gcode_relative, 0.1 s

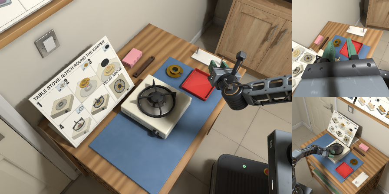R 493 -187 1149, 31 -89 -32, -95 -27 -16, 34. Camera 609 446 1825, 14 -53 -84, -97 -26 0

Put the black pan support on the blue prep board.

G91 G1 X16.1 Y13.5 Z-12.4 A0.8 B1.4 C0.6 S34.0
